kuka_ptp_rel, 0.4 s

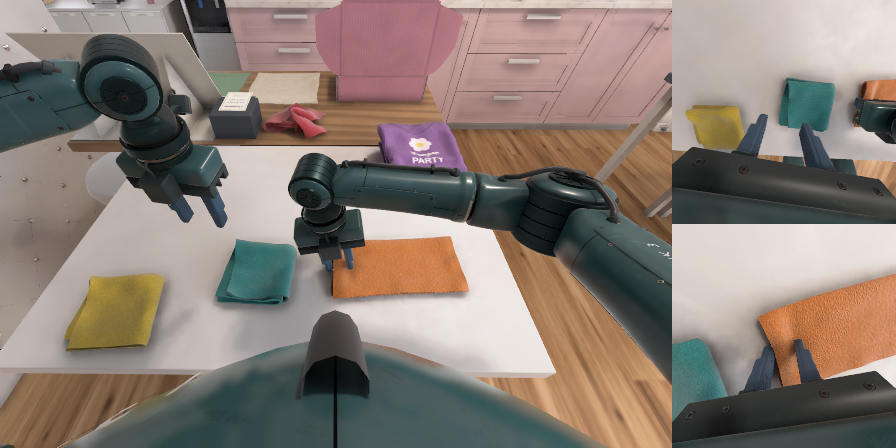R joints 71 10 -88 88 69 -98 77, 421 -7 816, 1 -17 -98, 4 -98 17, 29. L joints 88 53 -81 118 88 -95 55, 411 202 961, 8 0 -100, -17 -98 -1, 46. Torso joints 363. Base. Head 0 49. Camera 107 0 1288, 66 0 -75, 0 -100 0

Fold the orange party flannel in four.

R: PTP_REL {A1 0.52, A2 -1.05, A3 -1.03, A4 -1.10, A5 -0.04, A6 -2.12, A7 0.18}
R: GRIP(19.5)
